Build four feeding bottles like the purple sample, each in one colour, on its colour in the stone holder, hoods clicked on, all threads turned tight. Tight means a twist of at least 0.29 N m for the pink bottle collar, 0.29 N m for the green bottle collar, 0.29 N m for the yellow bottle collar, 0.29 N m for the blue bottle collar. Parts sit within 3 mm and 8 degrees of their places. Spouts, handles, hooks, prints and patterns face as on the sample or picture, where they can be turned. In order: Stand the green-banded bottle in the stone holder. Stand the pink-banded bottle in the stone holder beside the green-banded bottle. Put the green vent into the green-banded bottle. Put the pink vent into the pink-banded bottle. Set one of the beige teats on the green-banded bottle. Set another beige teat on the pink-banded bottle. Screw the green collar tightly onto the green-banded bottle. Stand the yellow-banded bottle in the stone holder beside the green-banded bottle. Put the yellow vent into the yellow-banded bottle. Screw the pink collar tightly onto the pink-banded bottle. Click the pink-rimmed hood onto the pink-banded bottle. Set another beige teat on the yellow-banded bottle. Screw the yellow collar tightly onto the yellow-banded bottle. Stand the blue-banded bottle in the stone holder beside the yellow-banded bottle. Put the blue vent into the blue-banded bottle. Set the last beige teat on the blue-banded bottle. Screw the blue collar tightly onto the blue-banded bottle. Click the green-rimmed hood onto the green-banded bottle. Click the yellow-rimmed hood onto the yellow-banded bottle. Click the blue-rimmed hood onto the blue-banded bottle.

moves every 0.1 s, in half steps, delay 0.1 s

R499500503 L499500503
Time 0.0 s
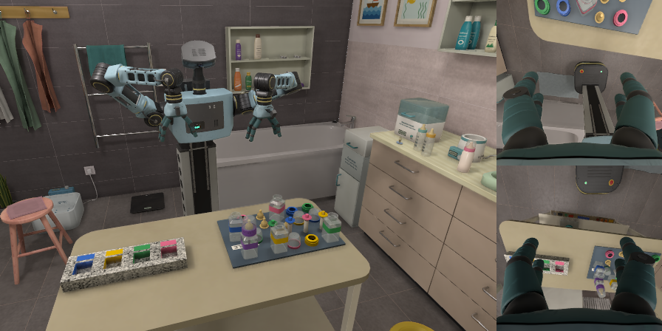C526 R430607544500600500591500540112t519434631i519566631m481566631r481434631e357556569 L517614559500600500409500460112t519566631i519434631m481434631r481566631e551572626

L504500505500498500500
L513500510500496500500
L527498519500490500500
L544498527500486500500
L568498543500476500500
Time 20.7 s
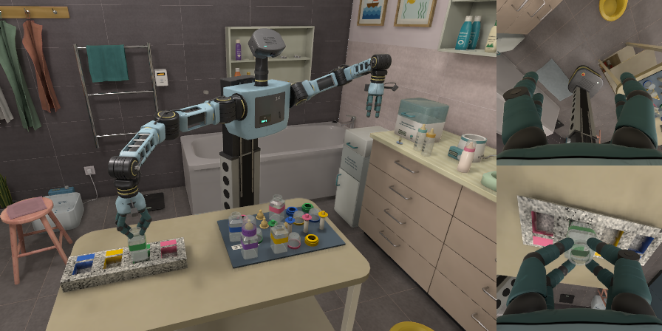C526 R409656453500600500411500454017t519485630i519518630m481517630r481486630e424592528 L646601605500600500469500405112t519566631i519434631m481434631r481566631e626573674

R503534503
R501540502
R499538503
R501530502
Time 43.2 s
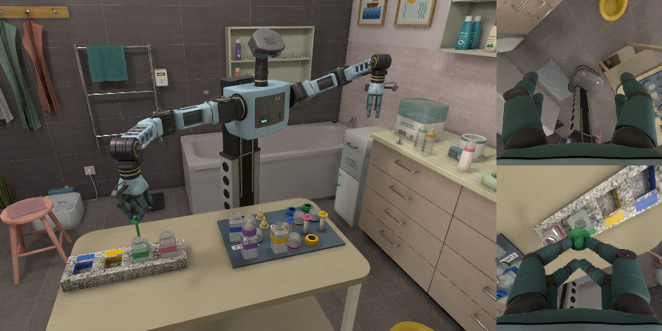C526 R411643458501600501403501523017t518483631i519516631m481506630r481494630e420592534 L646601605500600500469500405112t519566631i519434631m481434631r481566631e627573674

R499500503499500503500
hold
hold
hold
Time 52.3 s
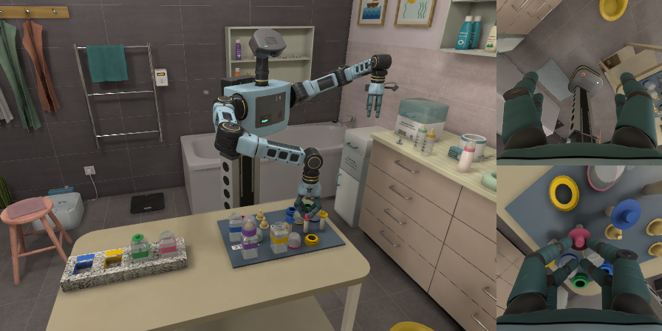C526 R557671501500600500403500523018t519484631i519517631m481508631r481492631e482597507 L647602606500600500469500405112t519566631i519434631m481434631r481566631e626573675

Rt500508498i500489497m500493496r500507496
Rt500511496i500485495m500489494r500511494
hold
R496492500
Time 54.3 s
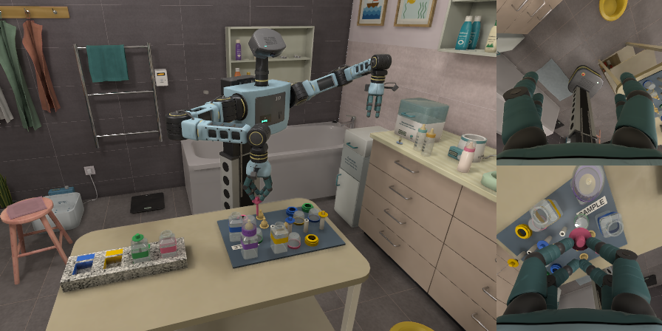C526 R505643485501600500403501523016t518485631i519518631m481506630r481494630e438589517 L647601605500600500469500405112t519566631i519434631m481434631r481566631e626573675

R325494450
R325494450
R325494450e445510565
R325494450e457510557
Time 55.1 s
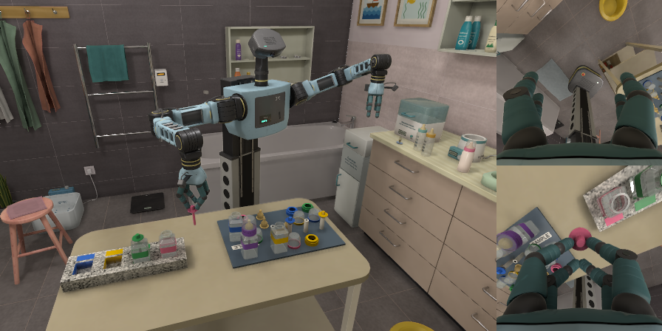C526 R452641469501600500403501523016t518485631i519518631m481506630r481494630e418593537 L646601605500600500469500405112t519566631i519434631m481434631r481566631e627573674

R387506469
R417508478
R442510485
R466508492
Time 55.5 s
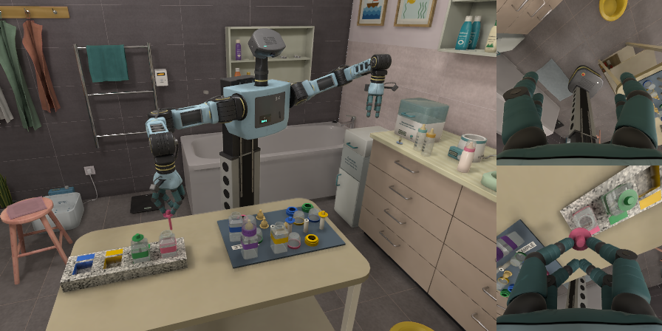C526 R435642464501600501403501523016t518485631i519518631m481506630r481494630e416593538 L646601605500600500469500405112t519566631i519434631m481434631r481566631e627573674

hold
R494502500
hold
hold
hold
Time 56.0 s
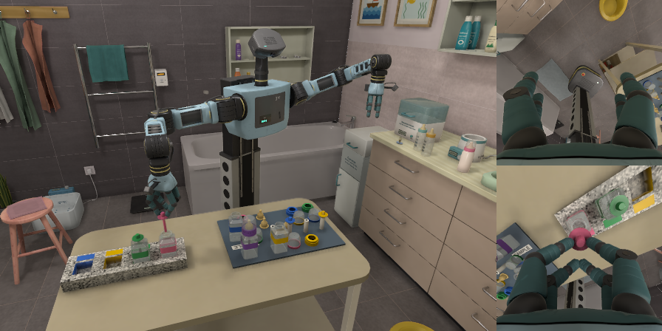C526 R432643464500600500403500523016t518485631i519518631m481506630r481494630e416593538 L647601605500600500469500405112t519566631i519434631m481434631r481566631e627573674

hold
hold
R502498504
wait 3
R502510504
R502526504
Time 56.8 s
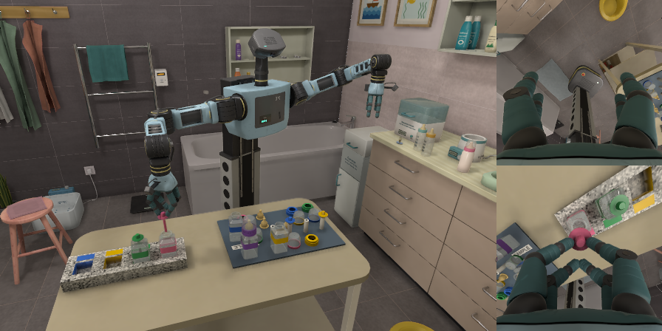C526 R432643464500600500403500523016t518485631i519518631m481506630r481494630e416593539 L647601605500600500469500405112t519566631i519434631m481434631r481566631e627573674

R502550504
R501568502
R501572502
R499564503
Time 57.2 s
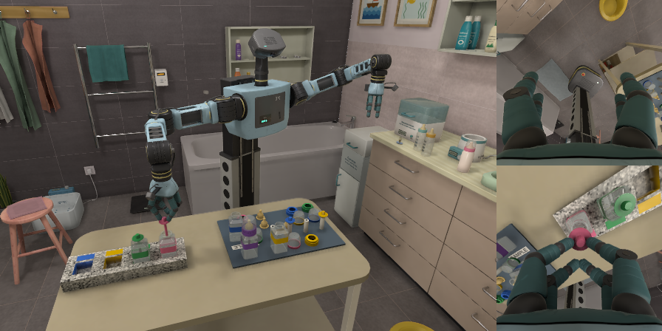C526 R433650464500600500403500523016t518485631i519518631m481506630r481494630e416593539 L647601605500600500469500405112t519566631i519434631m481434631r481566631e627573674

R499550503
R499534503
hold
R500508504
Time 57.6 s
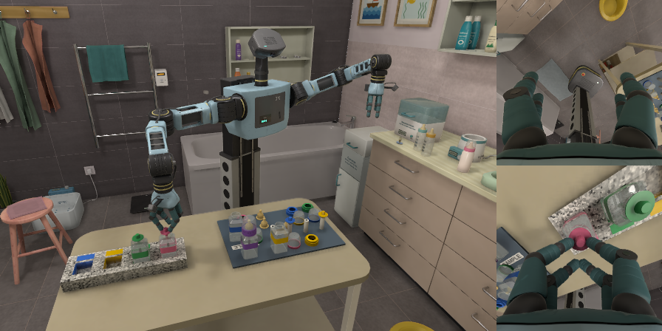C526 R433659464500600500403500523016t518485631i519518631m481506630r481494630e417593538 L646601605500600500469500405112t519566631i519434631m481434631r481566631e627573674

hold
hold
hold
Rt500509497
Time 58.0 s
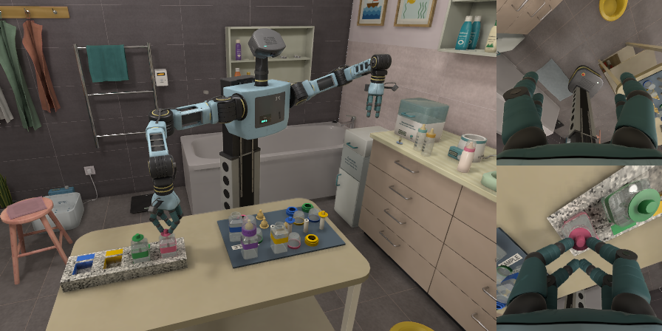C526 R433660464500600500403500523016t518485631i519518631m481506630r481494630e417593538 L647601605500600500469500405112t519566631i519434631m481434631r481566631e627573674

R501496502t500504498i500490496m500497497r500503497
R501492502t500495500i500501499m500510501r500490501
R501490502t500489500i500508500m500519501r500481501
R502484504t500489500i500510500m500519501r500481501
R505478507
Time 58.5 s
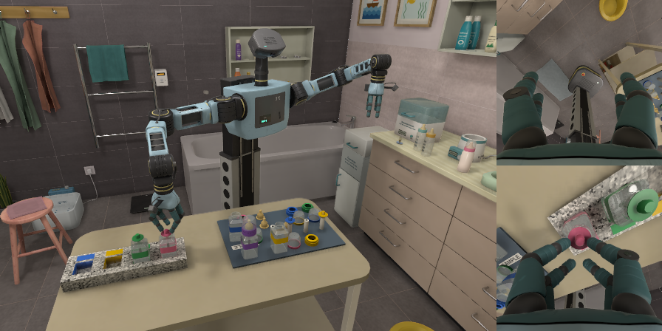C526 R433659464500600500403500523026t518478631i519520631m481517631r481483631e417593538 L647601605500600500469500405112t519566631i519434631m481434631r481566631e627573674

R514470513t500497500r500494500
R527464523e493508514
R547464539
R566472553
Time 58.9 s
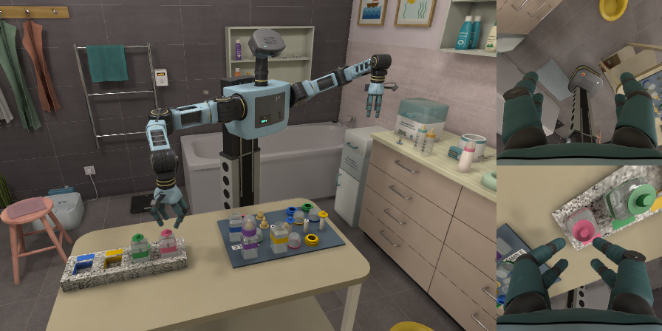C526 R435655466500600500403500523037t518473631i519527631m481526631r481474631e416593539 L646601605500600500469500405112t519566631i519434631m481434631r481566631e627573674

R588484569
R604496582
R618508594e491504519
R625516601e494504511
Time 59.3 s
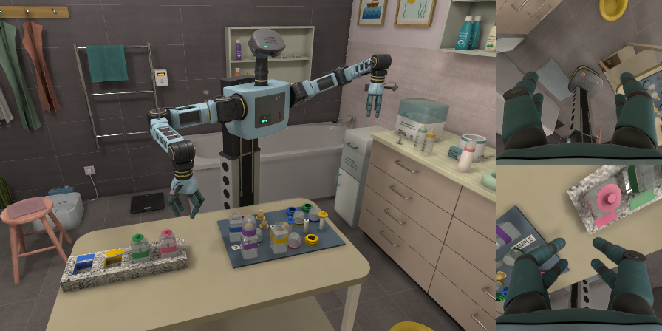C526 R449652476499600499403499523037t518473631i519527631m481526631r481474631e414594544 L646601605500600500469500405112t519566631i519434631m481434631r481566631e627573674

R631520605e501504497
R634524606e506498484
R635524608e518496466
R635526608e527494452
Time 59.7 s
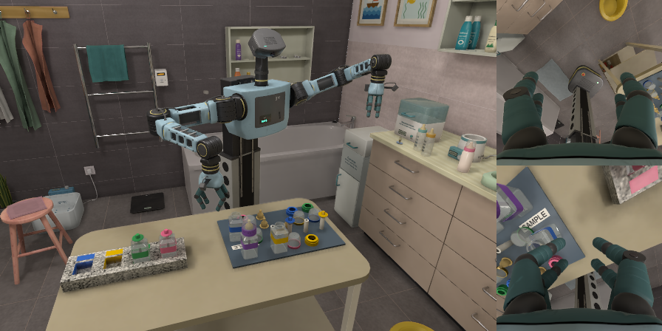C526 R469656492499600499403499523037t518473631i519527631m481526631r481474631e413594544 L647601605500600500469500405112t519566631i519434631m481434631r481566631e627573674

R635526608e541496437
R635528608
R632534607
R628544602
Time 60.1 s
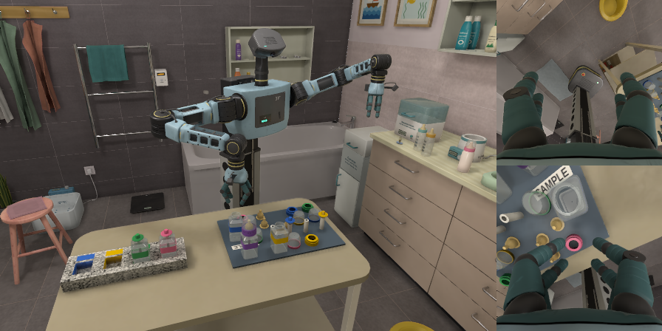C526 R491660508499600499403499523037t518473631i519527631m481526631r481474631e419593535 L647601605500600500469500405112t519566631i519434631m481434631r481566631e627573674

R613562593
R597576581
R572584563
R546584543
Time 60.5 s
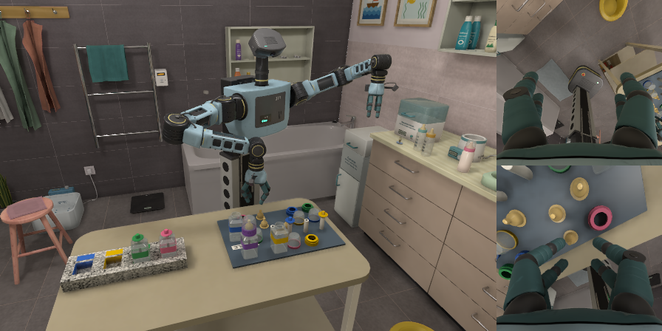C526 R509669521499600499403499523037t518473631i519527631m481526631r481474631e434593520 L647602605500600500469500405112t519566631i519434631m481434631r481566631e627573674

R526570526
R511554515
R503532507
hold
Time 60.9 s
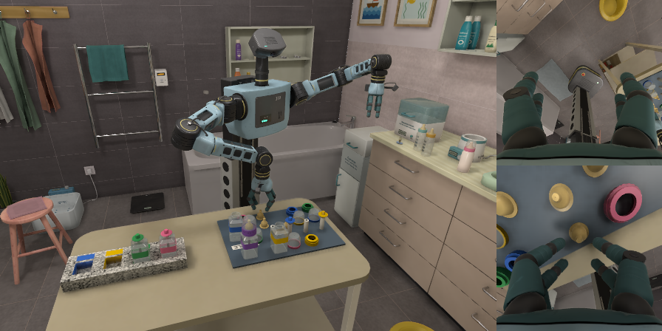C526 R513680526499600500403499523037t518473631i519527631m481526631r481474631e443597514 L647601605500600500469500405112t519566631i519434631m481434631r481566631e626573675

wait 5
R498500501
R497500499
hold
hold
hold
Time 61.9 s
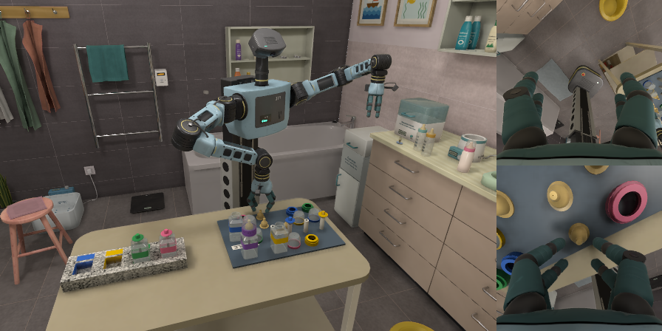C526 R513681525500600500403500523037t518473631i519527631m481526631r481474631e444597514 L647602605500600500469500405112t519566631i519434631m481434631r481566631e626573674

R498508501
R498516501499500498500
R498524501
R498528501
R498526501
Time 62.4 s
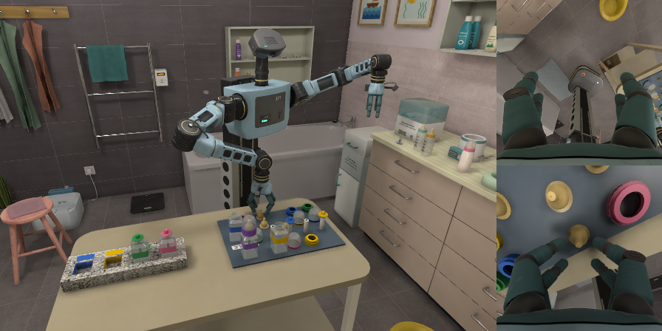C526 R513683525500600500403500523037t518473631i519527631m481526631r481474631e444598514 L647602605500600500469500405112t519566631i519434631m481434631r481566631e626573674

R498520501
hold
hold
hold
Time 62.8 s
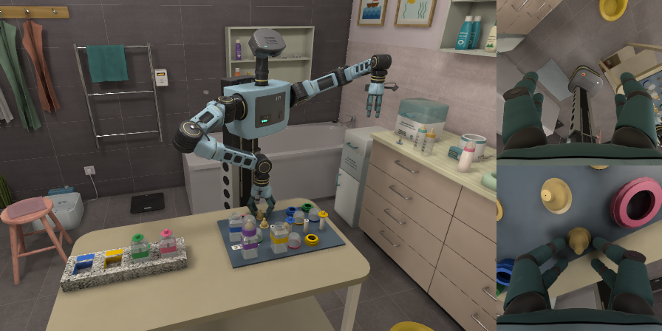C526 R513687525500600500403500523037t518473631i519527631m481526631r481474631e445599514 L647602605500600500469500405112t519566631i519434631m481434631r481566631e626573674

hold
Rt500505500i500495500m500496500r500505500
hold
Rt500505500m500496500
Rt500504500i500495500m500496500r500504500
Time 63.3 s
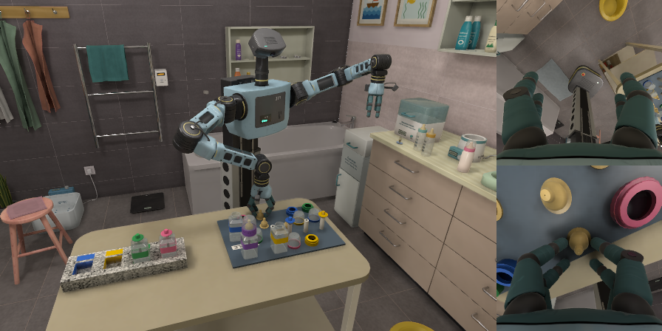C526 R513687525500600500403500523029t518477631i519523631m481523631r481478631e445599514 L647602605500600500469500405112t519566631i519434631m481434631r481566631e626573674

Rt500504500i500496500m500496500r500504500
Rt500504500i500496500m500496500r500504500
Rt500499500i500501500m500496500r500504500
Rt500499500m500496500r500504500
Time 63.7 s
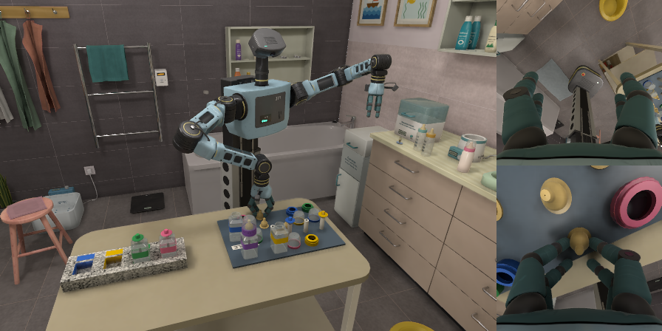C526 R513687525500600500403500523024t518481631i519520631m481519631r481482631e445599514 L647602605500600500469500405112t519566631i519434631m481434631r481566631e626573674

Rm500496500r500504500
Rm500496500r500504500
Rm500496500r500504500
Rm500496500r500504500
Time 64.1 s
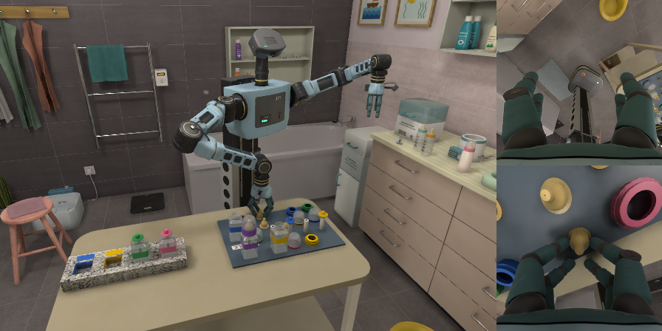C526 R513687525500600500403500523026t518480631i519521631m481515631r481486631e445599514 L647602605500600500469500405112t519566631i519434631m481434631r481566631e626573674

Rm500496500r500502500
Rm500496500r500498500
Rm500496500
Rm500496500
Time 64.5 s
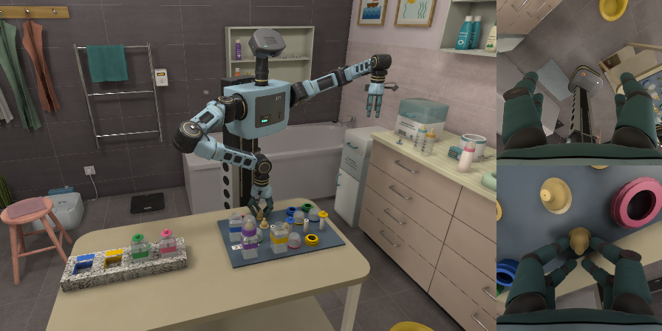C526 R513687525500600500403500523026t518480631i519521631m481510631r481488631e445599514 L647602605500600500469500405112t519566631i519434631m481434631r481566631e626573674

Rm500496500
Rm500496500
Rt500502499i500497499m500499499r500503499
Rt500506498i500492498m500495497r500508497
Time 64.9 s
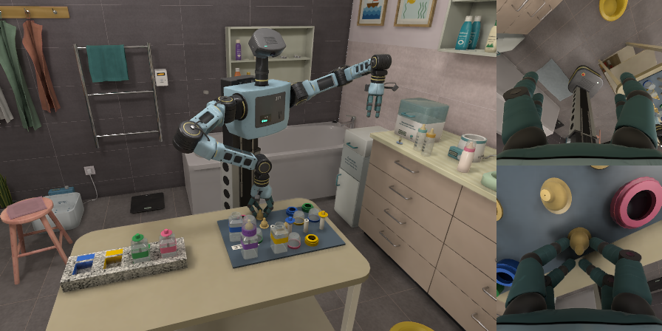C526 R513687525500600500403500523026t518480631i519521631m481506631r481486631e445599514 L647602605500600500469500405112t519566631i519434631m481434631r481566631e626573674

Rt500505500i500495500m500498500r500504500
Rt500499500i500501500r500502501
Rr500502501
Ri500501500r500504501
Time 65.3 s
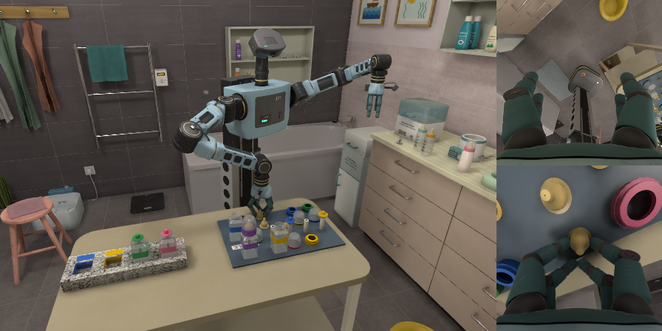C526 R513687525500600500403500523024t518481631i519521631m481505630r481490631e445599514 L647602605500600500469500405112t519566631i519434631m481434631r481566631e626573674

Rr500505500
Rt500499501m500500501r500503500
Rt500503500i500494499m500495498r500505497
Rt500504500i500495500m500498500r500504499
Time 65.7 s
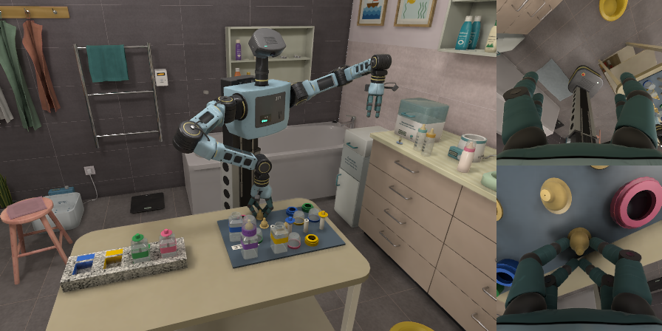C526 R513687525500600500403500523026t518479631i519521631m481506632r481492632e445599514 L647602605500600500469500405112t519566631i519434631m481434631r481566631e626573674

Rt500505500i500498500
Rt500502499i500496499m500494498r500506498
Rt500505498i500490497m500489495r500510495
Rt500507497i500485495m500485492r500514493
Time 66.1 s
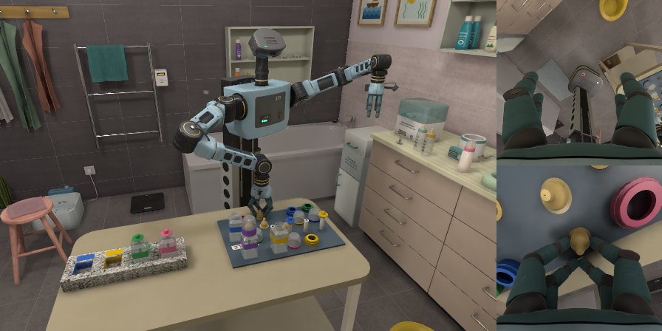C526 R513687525500600500403500523023t518481631i519520631m481505632r481493632e445599514 L647602605500600500469500405112t519566631i519434631m481434631r481566631e626573674

R498496501i500486495
R498488501t500508497r500514493
R497472499m500486493
R495452498
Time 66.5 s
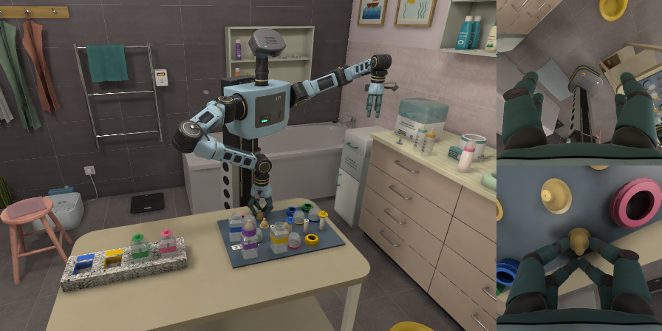C526 R513686525500600500403500523021t518482630i519519631m481504631r481493631e445599514 L647602605500600500469500405112t519566631i519434631m481434631r481566631e626573674

R486432493
R474410485
R450400469
R420394449
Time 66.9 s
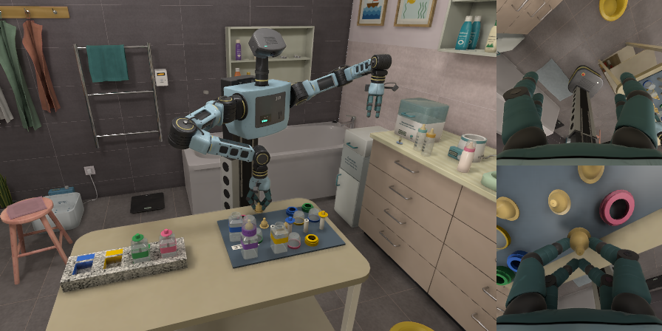C526 R511675524501600500403501523021t518482630i519519631m481504631r481493631e440596516 L647602605500600500469500405112t519566631i519434631m481434631r481566631e626573674

R390406429
R367426417e391494613
R355448409e407508615
R349464405
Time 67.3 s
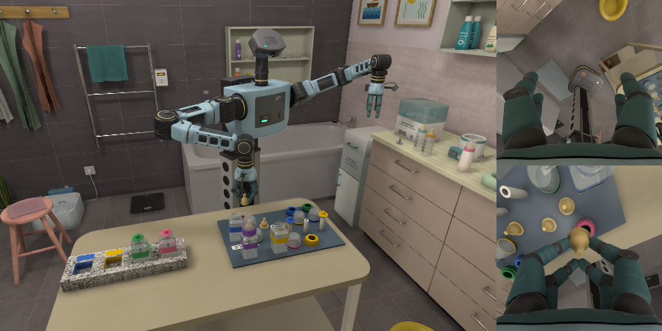C526 R495661513501600500403501523021t518482630i519519631m481504631r481493631e423592530 L647602606500600500469500405112t519566631i519434631m481434631r481566631e627573674

R348472401
R346476402
R345476400e476506551
R343476401e483506537
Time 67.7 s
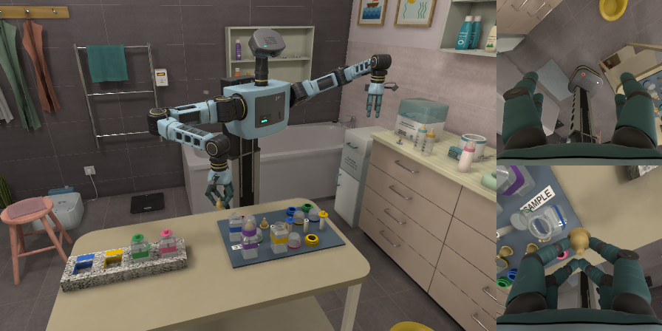C526 R471657497501600500403501523021t518482630i519519631m481504631r481493631e413594545 L647601605500600500469500405112t519566631i519434631m481434631r481566631e627573674

R343474401e493506518
R343474401e500500500
R346474402e506496484
R346476402e514498470
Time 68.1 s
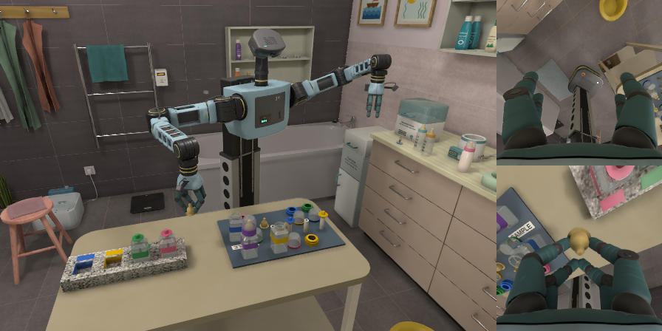C526 R447653482502600501403501523021t518482630i519519631m481504631r481493631e411595549 L647601605500600500469500405112t519566631i519434631m481434631r481566631e627573674

R349480405
R357486408
R371496420
R391508433
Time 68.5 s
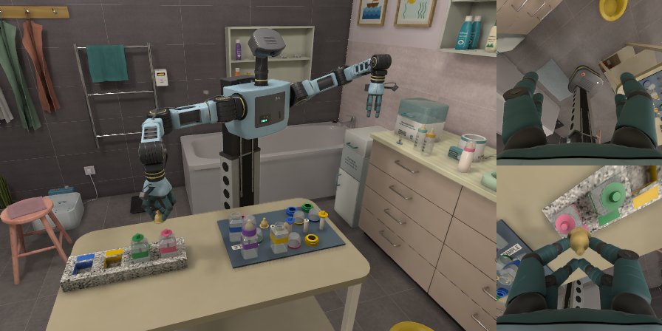C526 R424650467502600501403502523021t518482630i519519631m481504631r481493631e414594544 L646601605500600500469500405112t519566631i519434631m481434631r481566631e627573674

R418518450
R447526468
R469524483
hold
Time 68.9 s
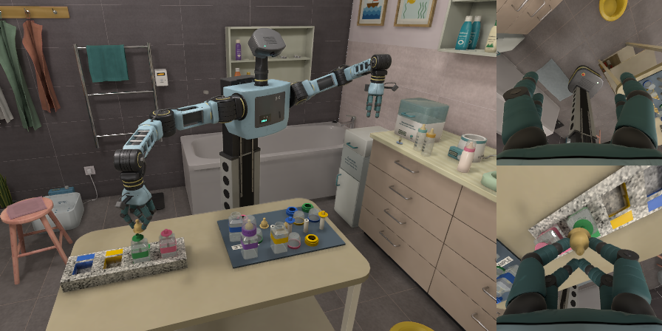C526 R412653459502600501403501523021t518482630i519519631m481504631r481493631e419592535 L646601605500600500469500405112t519566631i519434631m481434631r481566631e627573674

hold
hold
hold
hold
hold
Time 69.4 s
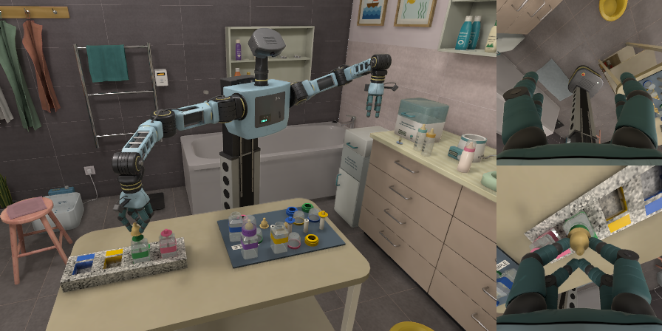C526 R410655458501600500403501523021t518482630i519519631m481504631r481493631e420592534 L646601605500600500469500405112t519566631i519434631m481434631r481566631e627573674

hold
R502498504
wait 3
R499510503
R499522503501500502500
R499528503
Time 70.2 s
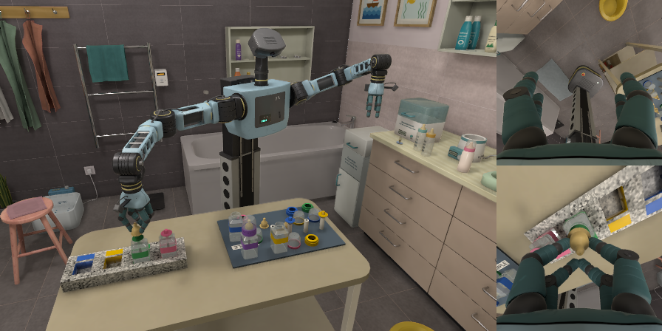C526 R411655458500600500403500523021t518482630i519519631m481504631r481493631e420592534 L646601605500600500469500405112t519566631i519434631m481434631r481566631e627573674

R501524502t500507498i500486495
hold
R502506504
hold
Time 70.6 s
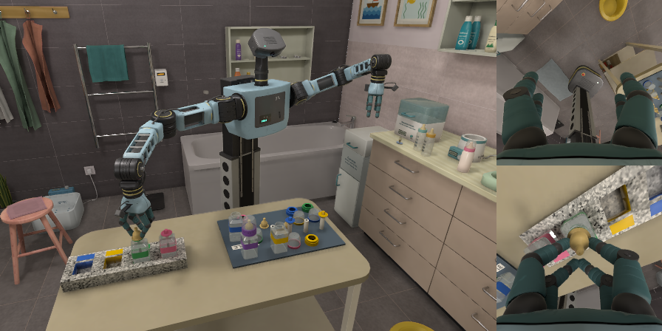C526 R410659458500600500403500523021t518482630i519519631m481504631r481493631e420592533 L646601605500600500469500405112t519566631i519434631m481434631r481566631e627573674

hold
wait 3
Rt500504499i500493498m500493497r500507497
R499496503t500501500i500501500m500501500r500501500
R499494503t500498500i500502500m500502500r500498500
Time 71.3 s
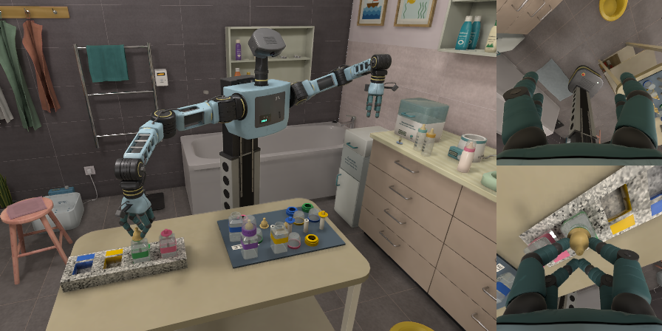C526 R411659458500600500403500523021t518482631i519519631m481504631r481493631e420592533 L646601605500600500469500405112t519566631i519434631m481434631r481566631e627573674

R501490502t500496500i500504500m500504500r500496500
R501484502t500489500i500510500m500515500r500484500
R502474504t500489500i500510500m500520499r500482499
R504462505t500495500i500504500
